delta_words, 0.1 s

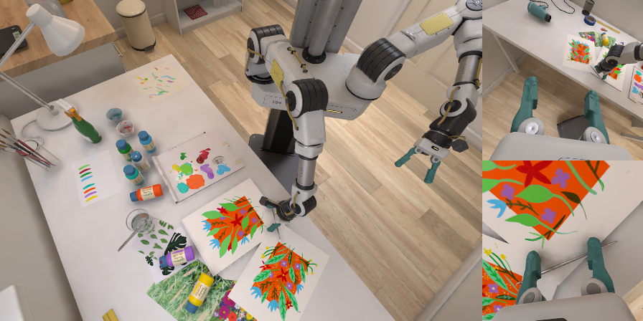R 144 887 227, -38 93 1, 2 0 100, 72. L 524 613 296, -48 57 -67, -82 -1 57, 72. Camera 909, 4 89 46, 100 -4 0

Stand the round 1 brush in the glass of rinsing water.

R right 5 away 3 tipnear 1 L right 0 tipaway 0
